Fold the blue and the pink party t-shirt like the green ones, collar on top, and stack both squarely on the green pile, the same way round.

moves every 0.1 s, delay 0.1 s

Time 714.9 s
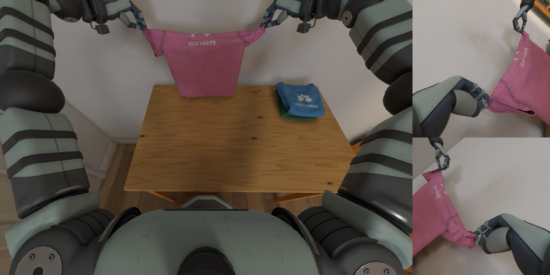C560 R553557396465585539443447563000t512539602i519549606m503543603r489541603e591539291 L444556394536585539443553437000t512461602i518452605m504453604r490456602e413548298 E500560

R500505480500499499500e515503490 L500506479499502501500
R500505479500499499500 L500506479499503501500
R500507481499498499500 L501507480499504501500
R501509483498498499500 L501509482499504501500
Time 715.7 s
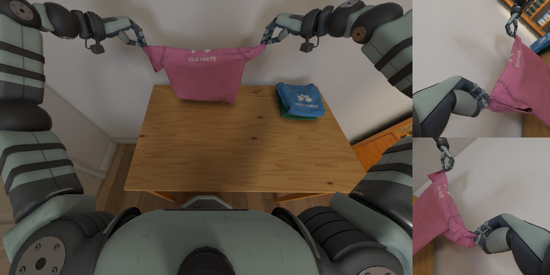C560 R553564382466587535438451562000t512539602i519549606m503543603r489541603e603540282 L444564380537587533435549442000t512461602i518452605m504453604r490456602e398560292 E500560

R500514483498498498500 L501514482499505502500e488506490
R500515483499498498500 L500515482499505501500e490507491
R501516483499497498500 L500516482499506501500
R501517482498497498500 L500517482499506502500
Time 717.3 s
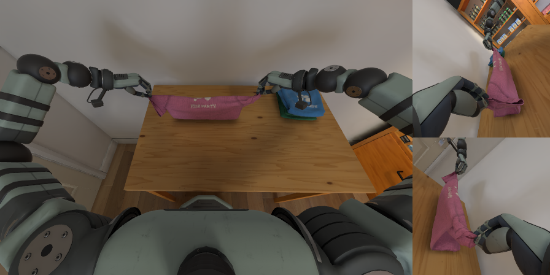C560 R554595353470593522426463557000t512539602i519549606m503543603r489541603e618551266 L444595349534593514414537465000t512461602i518452605m504453605r490456602e383572275 E500560

R500519480499498498500 L500520480500506502500
R500520480499498498500 L500519479499506502500
R500521480499498498500 L500520479499506502500
R500520480498497498500 L500521480499505503500
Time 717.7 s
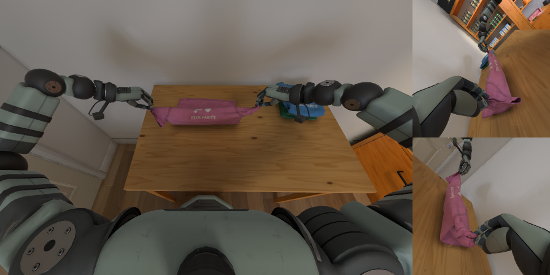C560 R554604345473594520424466555000t512539602i519549606m503543603r489541603e621555262 L444603341533594511410534472000t512461602i518452605m504453605r490456602e380575270 E500560

R500520480498497498500 L501520480500505503500
R501520481499498498500 L500519480500505502500
R501519481499498498500 L500519480499506502500
R500518481499498498500 L500518481499506502500
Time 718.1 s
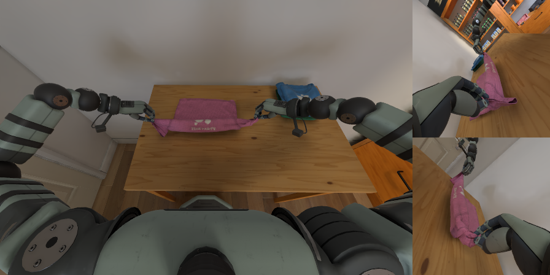C560 R554613336475595517421469553000t512539602i519549606m503543603r489541603e623559259 L444613333530595508407531479000t512461602i518452605m504453605r490456602e378576265 E500560

R500517482499498498500 L501517481500505502500
R500516483499498499500 L500517482500505502500
R500514483499498499500 L500515483500505502500
R501513484499498498500 L500514484499505502500
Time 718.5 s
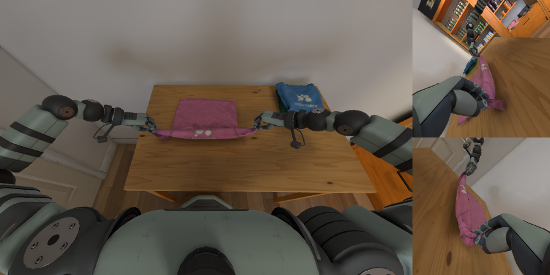C560 R554620329477596515418472551000t512539602i519549606m503543603r489541603e624562255 L444621325528596505405528486000t512461602i518452605m504453605r490456602e377577262 E500560

R500512485499498498500 L500512485499505502500
R500507491499499499500 L500506491
hold
L500500499
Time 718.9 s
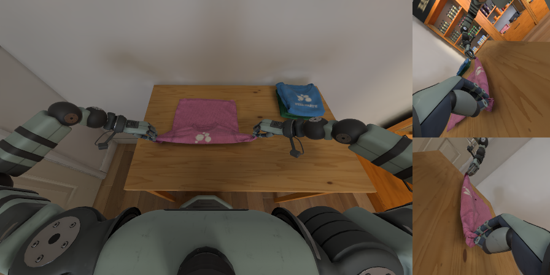C560 R554625323478597513417475549000t512539602i519549606m503543603r489541603e625565253 L444626319525597502404526492000t512461602i518452605m504453605r490456602e376577260 E500560

hold
hold
hold
L500499500
R500499500 L500498501
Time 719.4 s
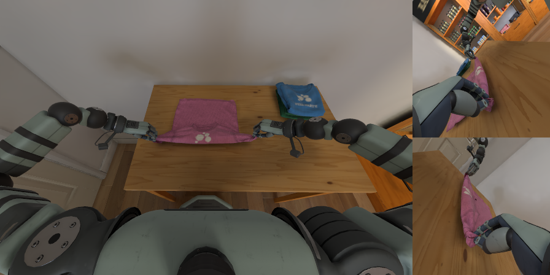C560 R554625323478597513417475549000t512539602i519549606m503543603r489541603e625565253 L444626319525597502404526492000t512461602i518452605m504453605r490456602e376577260 E500560

hold
hold
hold
R500503494500499499500 L500504494500502501500
R501507489 L500508489500503501500
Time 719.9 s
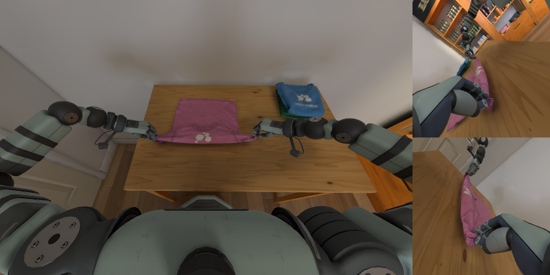C560 R554625324478597513417475549000t512539602i519549606m503543603r489541603e625565253 L444625320525597502404526492000t512461602i518452605m504453605r490456602e377577261 E500560

R501508487499499499500 L500508487500503501500
R500507487499499499500 L501507487500503501500
R500507488 L500507488500503501500
R500506489500499499500 L500506488500502501500
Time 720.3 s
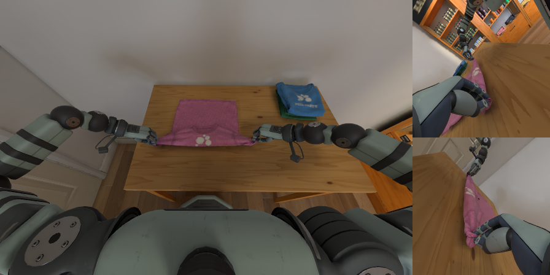C560 R554629319480597512415477548000t512539602i519549606m503543603r489541603e626567250 L444629315524597501403524496000t512461602i518452605m504453605r490456602e376577259 E500560

R500505490 L500505489500502501500
R500505490500499499500 L500505490500502501500
R500505491499499499500 L500505491500502501500
R500504491 L500504491500502501500
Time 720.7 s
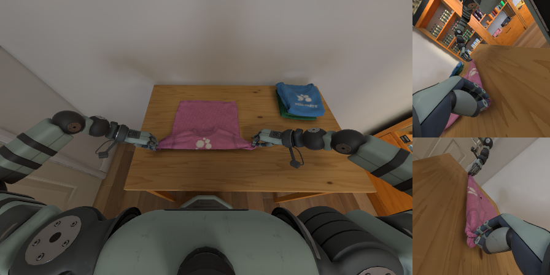C560 R554631315481597511415478547000t512539602i519549606m503543603r489541603e626569248 L444631311523597500403523499000t512461602i518452605m504453605r490456602e375577257 E500560

R500503492500499500500 L500504492500502501500
R501503492500499499500 L500503492
R501503492 L500502492500502501500
R500502493 L500502493
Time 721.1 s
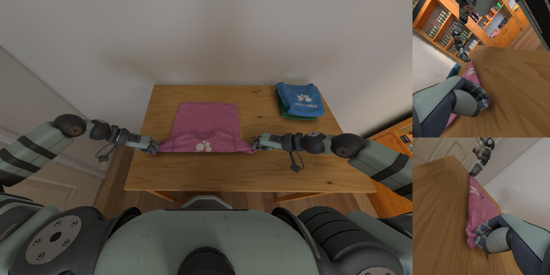C560 R554633312481598510414479546000t512539602i519549606m503543603r489541603e626571245 L444633308521598499402522502000t512461602i518452605m504453605r490456602e375576256 E500560

hold
R500499498500499500500 L500500498
hold
hold
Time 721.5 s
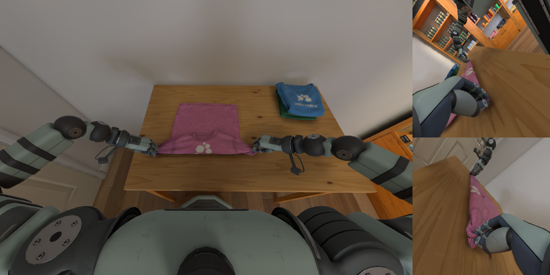C560 R554634310482598510413479546000t512539602i519549606m503543603r489541603e626572244 L444634306521598499402521503000t512461602i518452605m504453605r490456602e375576255 E500560

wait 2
R501500499 L499499499
R503500500t502506497i498492497m500502500r500504500 L498499499t502495498i499506498m500500499r500497500
R503500499t501492501i498502499m500510501r500512500 L497500499t501508501i499497499m500493500r500492500
R503499499t501481503i499510500m500511501r500515500 L497500499t500519503i499489501m500488501r500488500
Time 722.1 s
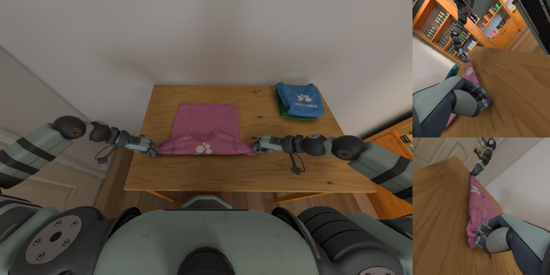C560 R555634310482598510413479545000t512539602i519549606m503543604r489541603e627572244 L443634306521598499402521503000t512461602i518452605m504453605r490456602e375576255 E500560

R503499499t501479503i499512500m500515502r500516500 L497500499t500521503i500488501m500488501r500486500
R503499499t501483502i500511500m500514502 L497499499i500491501r500491500
R503499499t500493500i500507499m500511500 L497499499t500507500m500497500r500494500
R503500499i500504499m501508500 L497499499t500502500
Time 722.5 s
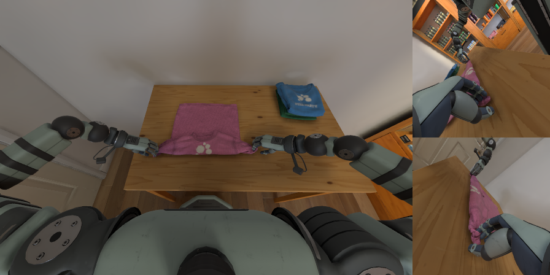C560 R556634310482598510413479545027t513520605i518560606m503558605r489559603e627572243 L442634306521598499402521503027t512480605i518441606m504440605r490442602e375576254 E500560

R503500499 L497500499
R503500499i500498500m500498500 L498500499
R503499499 L498500499
R504498499i500496501m500495500 L497499499
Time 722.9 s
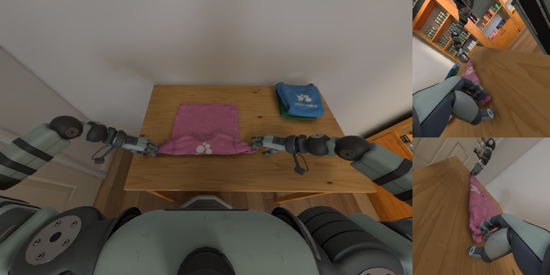C560 R557634310482598510413479545034t513518604i518564605m504565605r489561602e627573242 L441634306521598499402521503030t512482605i518440606m504440605r490439602e374576254 E500560

R504494500500498499500m500497500 L496494499500501501500
R504490500499497498500 L496489499500502501500
R504487500499495498500 L497487500501503502500
R504486500499494498500 L497486501501503502500e501501505
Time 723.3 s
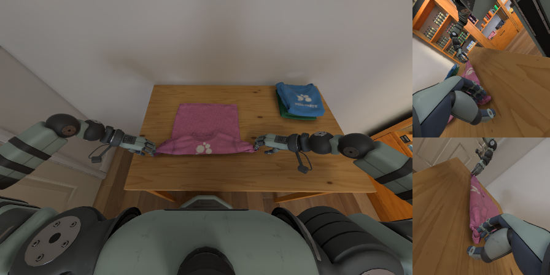C560 R559632310483598509412481543030t513518604i518560606m504560605r489561602e627573242 L439632306520598499402520504030t512482605i518440606m504440605r490439602e374575254 E500560

R503486501499494498500 L498486501500503502500e503503506
R502487501499494498500 L498487501500503502500
R501489501499494498500 L499488501500503503500
R500491502499493497500 L500490501500504503500
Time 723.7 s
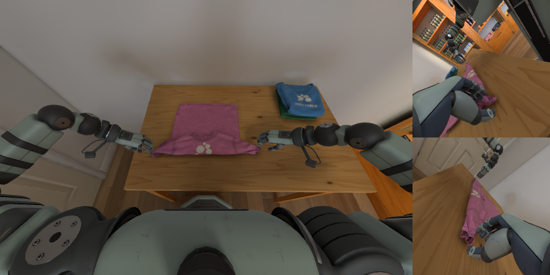C560 R560626311485599506408484536030t513518604i518560606m503560605r489561602e626570245 L438626307517599499402517509030t512482605i518440606m504440605r490439602e375575256 E500560

R499493503500489497500 L501493502500506502500
R498495503500486498500t500501500 L501495503501508501500t500499500e504497516
R496496503500484498500 L503495504501509501500e506494517
R494496504501484498500 L505495505501510502500e508494521
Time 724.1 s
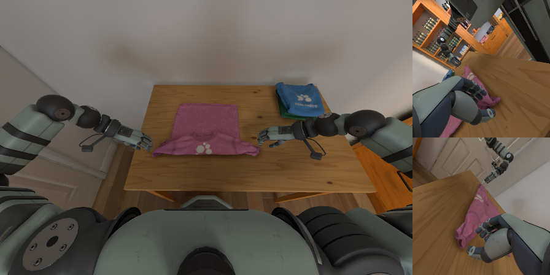C560 R560623312488599503403487521030t513518604i518560606m503560605r489561602e625563252 L438623308513599498402513518030t512482605i518440606m504440605r490439602e376574261 E500560

R492496505501484498500 L507496505501510502500e509495522
R490496505500484498500i500499500 L509496506501510502500i500501500m500501500r500501500e510493523
R488496506500483498500 L510496507501510502500e512490523
R487496507501483498500m500499500r500499500 L511496508501510502500e512488524
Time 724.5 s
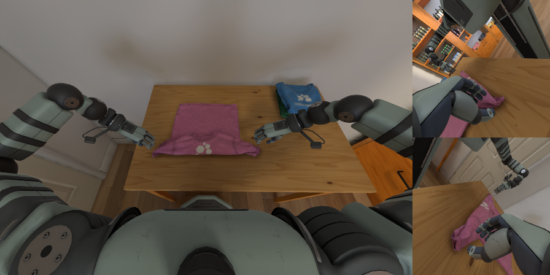C560 R557621314490600501401490497029t513519604i518560606m503560605r489561602e621555262 L440621310510599498406510532029t512481605i518440606m504440605r490439602e380572270 E500560

R485496508501484498500 L513497509501510502500e515490525
R483497509501484498500 L514497509501510502500e516487524
R481498509501484498500 L516497510501509501500e518487523
R480497509501485498500t500501500 L517497511501509501500t500499500i500501500r500501500e519485523
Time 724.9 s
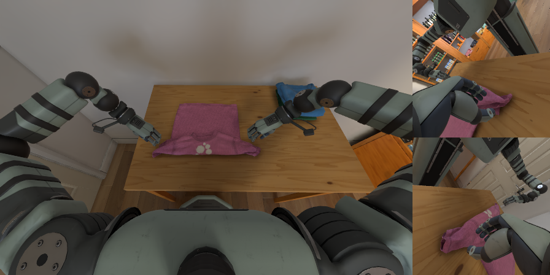C560 R551620318493600500404494472028t513519604i518559606m504559605r489560602e612547275 L445620314506600498411506546028t512481605i518441606m504441605r490440602e386566279 E500560

R480498509500485498500 L517498510501509502500e522485523
R479498509500485498500 L517498510501509502500e523486522
R478498509501486498500 L518498511501508501500e523486520
R478499509501487498500 L519498511501508501500e524485519
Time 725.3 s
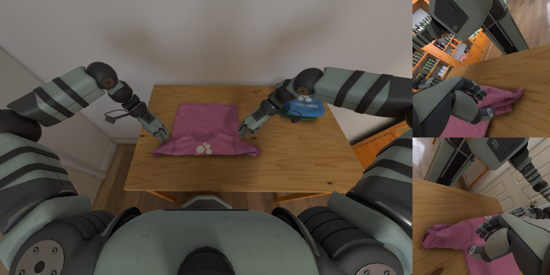C560 R542619322496600499413496451027t513519604i518559606m504559605r489560602e600542287 L452619319503600498418504558027t512480605i518441606m504441605r490441602e395560289 E500560

R479499508501488498500 L518499510502508501500e525485517
R479499508500489499500i500499500r500499500 L518499509501507501500m500501500e525485515
R480499508500490499500m500499500 L517499509501506501500e527486514
R482499507501491499500 L515499509501506501500e525488512
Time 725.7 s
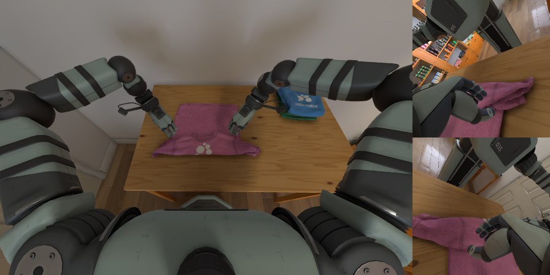C560 R533619327499600499424499436027t513519604i518559606m504559605r489560602e586540295 L460619324502600499426502567027t512480605i518441606m504441605r490441602e405554296 E500560

R489500504501494499500 L510499505e517493508
hold
hold
hold
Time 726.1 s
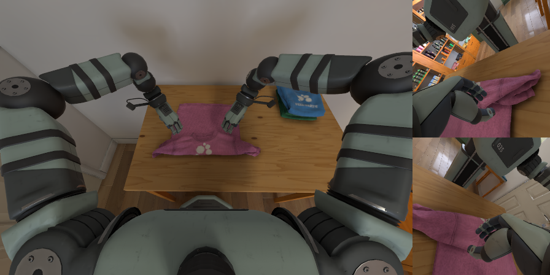C560 R528619329500600500430500429026t513519604i518558606m504558605r489559602e578539298 L464619327500600500429501571027t512480605i518441606m504441605r490441602e412550298 E500560

hold
R498501499500498500500 L506502499500502500500
R495504500500496500500i500501500m500501500r500501500 L511504499500504500500
R493506500500494500500 L514505499501506500500e518495507
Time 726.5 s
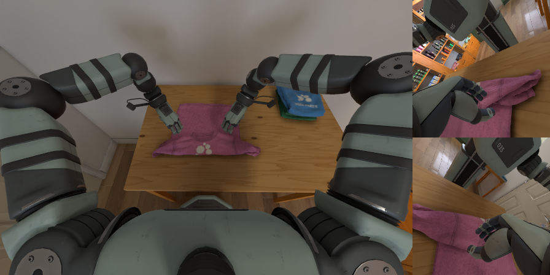C560 R527619329500600500430500428026t513519604i518558606m504558605r489559602e578539299 L465620327501600500430501571027t512480605i518441606m504441605r490441602e412551299 E500560

R493506500500494500500 L515506499501506500500e519492506
R493506500500494500500 L516506498500507500500e521493507
R493507500500493500500 L515507498500507500500i500499500m500499500r500499500e522495507
R493509500500492500500 L514508499501507500500e522495506
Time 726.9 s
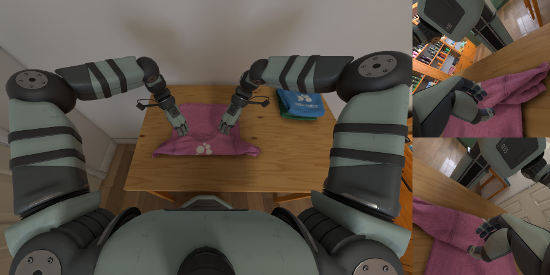C560 R524622329500600500437500422027t513520604i518559606m504559605r489560602e572540301 L471622326500600500437500578027t512480605i518441606m504441605r490441602e419548302 E500560

R493509499500492500500 L512509500501508500500e522497506
R495509500500492500500 L509509499500508500500e521499506
R497509500500493500500 L507509499500507500500e518500505
R498510499500496500500 L504510499500505500500e513501504
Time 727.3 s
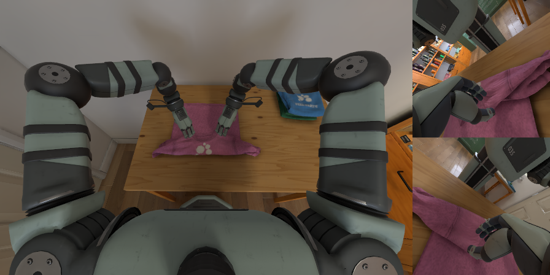C560 R521626330500600500447500415027t513520604i518559606m504559605r489560602e565541303 L476626327500600500446500584027t512480605i518441606m504441605r490440602e428546304 E500560

R498510498501498500500e493504502 L502510499e507503503
R499510499e495503502 L501510498e504504502
R499509499500500500500e496506503 L500510498
R500509499e496506503 L501509499
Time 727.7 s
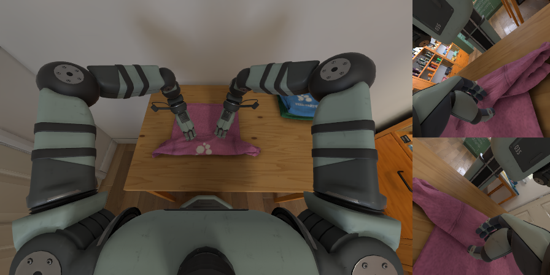C560 R521631330500600500451500413027t513520604i518559606m504559605r489560602e562542304 L478631326500600500450500587028t512480605i518441606m504441605r490440602e431547305 E500560

R500509499 L501509499
R500509499 L500508499e503501501
R500507499 L500507499
R500504499
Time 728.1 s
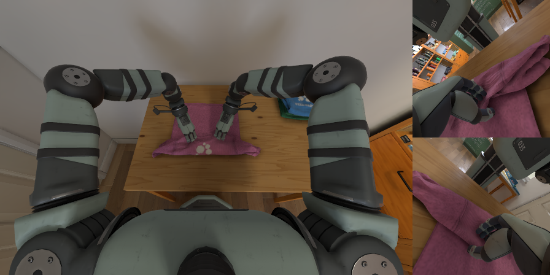C560 R521635330500600500451500413027t513520604i518559606m504559605r489560602e561545305 L478635326500600499450501587028t512480605i518440606m504441605r490440602e432548305 E500560

R500501499
L499502499501500500500
hold
L500502499
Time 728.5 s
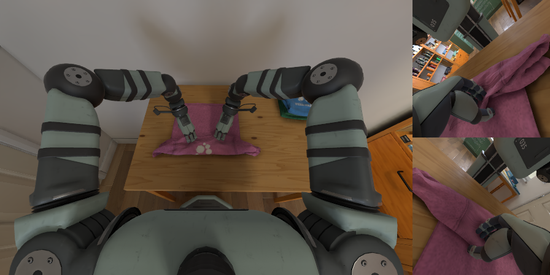C560 R520636330500600500450500413027t513520604i518559606m504559605r489560602e561545306 L478635327500600500450501587027t512480605i518441605m504441605r490440602e432548306 E500560

Rt500501500i500499499m500499500r500499500 Lt500499500i500501500m500501500r500502500
R500500498t500504499i500497499r500496500 Li500502500
R499500497t500510498i500494499m500498500r500494500 L501502498t500498500m500501500
Rt501516496i500491498m500497499 L501502497t500496499i500502499r500504500
R499500498t502517495i499490498m500496499 L501502497t501488497i500506498m500502499r500505500e503498500
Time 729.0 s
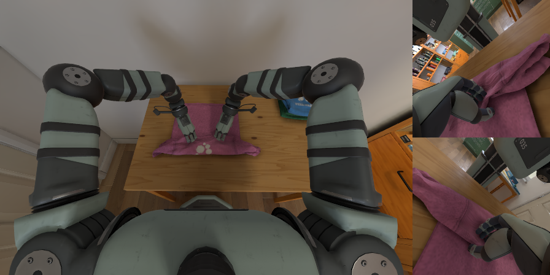C560 R520636330500600500450500413021t513523604i518556605m504558605r489556603e561545306 L478635326500600500450500587025t513479605i518442605m504442605r490442602e432548306 E500560

R499500497t501513496i499491498m500496499r500497500 L501502498t502482495i500509498m500504499r500505500e504497500
R499499496m500496499r500497500 L501502497t502483494i500510498m500504499e503498500
R499499497t500506498i500494498m500496499r500496500 L501501497t501489496m500503500r500502500
R499500498m500496500 Lt500494498i500506499m500503500r500503500
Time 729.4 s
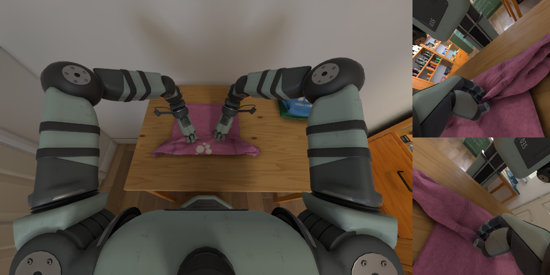C560 R520636329500600500450500413002t514537600i517549604m504553604r489552602e562545306 L479636325500600500450500587003t514464600i518449604m504447603r490447602e432547305 E500560

R499500498t500505498i500494498r500497500 L500501498i499506499
Rt500502500i500495499m500499501 Lt500495498m500502500r500502500
Rt500499501i500497500r500498500 Lt500496499r500503500
Rt500501500i500496499r500498500 Lm500502500
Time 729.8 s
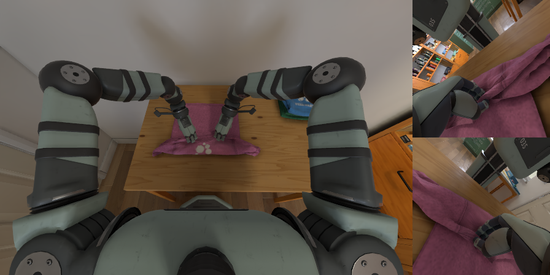C560 R520636328500600500450500413000t514536601i517548604m504550604r489548603e562545306 L479636325500600500450500586000t514463600i517451604m504450603r490450602e432546305 E500560

Rt501508497i500492497m500497499r500498500 Lt501493498i500507498m500503500
Rt501510496i500492497 Lt501492497i500508498
Rt501510496 Lm500503499r500501500
Ri499491497r500499500 Lt501491496i500509497m500503499r500502500
Rt501510496m500498499 Lt501490496
Rr500499500 Lm500503499
Rt501511496m500497500r500499500
Ri500490497 Lm500504499r500501500
R500499499t501511495r500499500 L499501499i499509497
R500495497t501512495i500489496m500496499r500498500 L499497497
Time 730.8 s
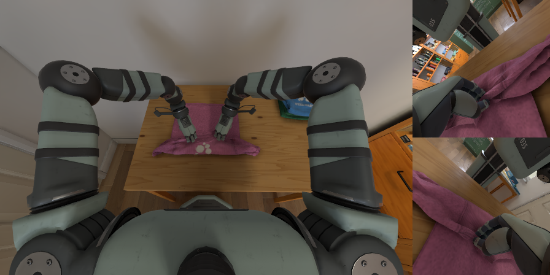C560 R520636328500600500450500413000t514537602i517548605m503548604r489545603e562545306 L479636325500600500450500587000t514462601i518452605m503451604r490454602e432546305 E500560

R500491495i500489496 L499493495t500489496
R500488493 L499489493i500510497
R501486491t501513495r500499499 L500486491i500510496r500501500
R501485491t501513494i499488495m501497498r500499500 L500484491t501489495i500511496m500504499
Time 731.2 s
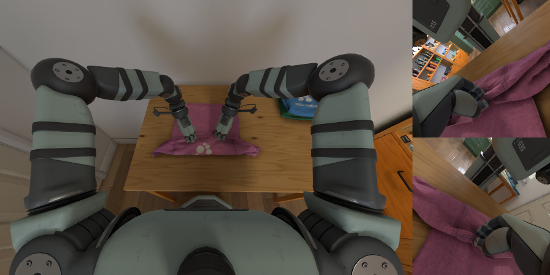C560 R520633327500600500451500413000t514537602i518547605m503546604r489543603e563542304 L479633323500600500450500587000t514462602i517451605m503452604r490455602e431544304 E500560

R501486491r500499500 L500485492t501488495r500502500
R501487493t501513494 L499487493
R501489494 L499490494i499512496m501504498
R500493496m500496499 L500493496
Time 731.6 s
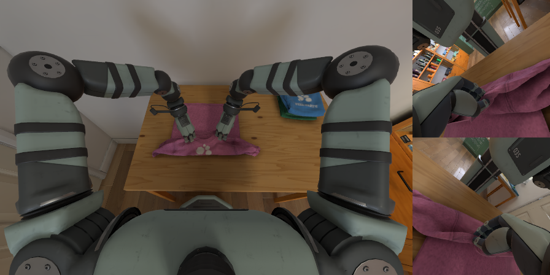C560 R520627324500600500450500413000t514537602i518547605m504546604r489543602e566538302 L478627320500600500450500586000t515462602i518451605m503453605r490456603e428540302 E500560

hold
R500500499 Lt500487494m500504498
L500500499
hold
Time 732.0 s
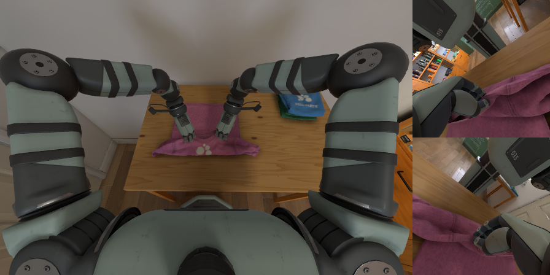C560 R520625323500600500450500413000t514537602i518547605m504546604r489542602e566537301 L478625319500600500450500586000t515462602i519451606m504453604r490457602e427539301 E500560

hold
hold
R500494493501500499500r500499500 L500495494501500501500r500501500
R500489487503500499500 L500491490502500501500
R500486483504500499500 L501489486503500502500
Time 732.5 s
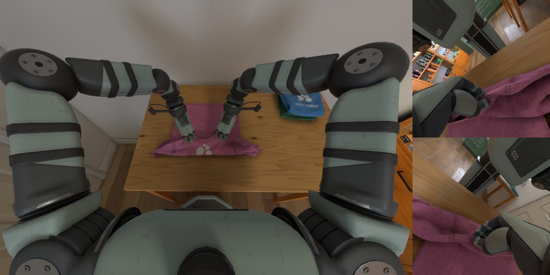C560 R520625322501600500450501413000t514537602i518547605m504546604r489542602e567536300 L478625318500600500450499586000t515462602i519451606m503453604r490457602e427538300 E500560

R500487482504500498500 L501490485504500502500
R500488482503500498500e508491492 L501491485504500502500
R500489482503500498500e509492492 L500492485504500502500
R500491481504500497500e507491492 L500493484504500502500
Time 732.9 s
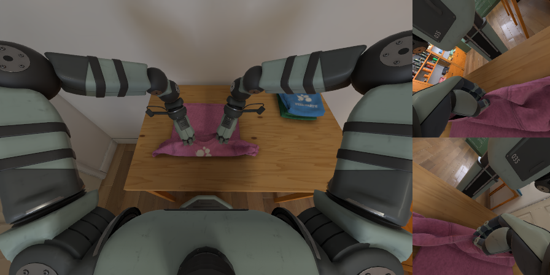C560 R520619315503600506451507413000t514537602i518547605m504546604r489542602e571530296 L478621313497600506450493586000t515462602i519451606m503453604r490458602e424534297 E500560

R501494480504500497500 L501494483504500503500
R500497479504500498500 L501497482504500503500e495497496
R500499479504500498500 L501499482504500502500
R500502478504500498500 L501502481503500502500
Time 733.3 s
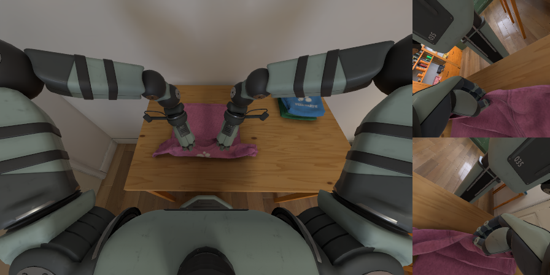C560 R520617307507599512451514414000t514537602i518547605m504546604r489542602e574527293 L478619307493599512450486586000t515462602i519451606m503453604r490458602e421531294 E500560

R500505478504500498500 L501504480504500502500
R500507478504500498500 L501506480504500502500
R500508478504500497500 L500507481504500503500
R500508479504500497500 L500508482504500503500
